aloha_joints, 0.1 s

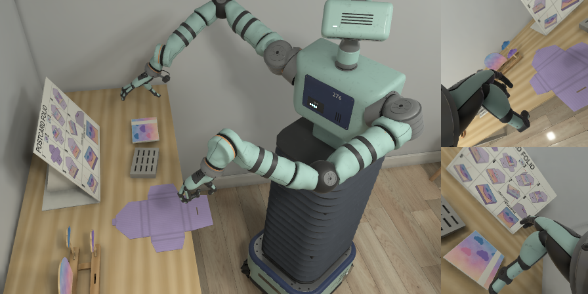R joints 56 113 -78 101 82 -38 65, 420 -605 972, 1 -1 -100, 85 -53 2, 81, tips 13 -29 91, 18 107 92, 3 108 94. L joints 78 6 -27 60 68 -108 56, 606 -46 1018, -14 6 -99, -90 40 15, 39, tips 13 -4 97, 12 -75 97, 5 -36 63. Torso joints 258. Base. Camera 1108 555 1911, -52 -54 -67, -73 68 3
[1.370, 0.112, -0.476, 1.048, 1.185, -1.889, 0.972, 0.48, 0.013, -0.004, 0.097, 0.012, -0.075, 0.097, 0.005, -0.036, 0.063, 0.985, 1.979, -1.358, 1.761, 1.439, -0.664, 1.134, 1.00, 0.013, -0.029, 0.091, 0.018, 0.107, 0.092, 0.003, 0.108, 0.094, 0.258, 0.000, 0.000, 0.000]

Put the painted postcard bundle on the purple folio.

[1.384, 0.121, -0.467, 1.099, 1.203, -1.942, 1.015, 0.48, 0.012, -0.004, 0.096, 0.012, -0.075, 0.097, 0.005, -0.037, 0.063, 0.975, 2.021, -1.332, 1.784, 1.461, -0.646, 1.116, 1.00, 0.013, -0.028, 0.091, 0.018, 0.107, 0.093, 0.003, 0.107, 0.094, 0.234, 0.000, 0.000, 0.000]
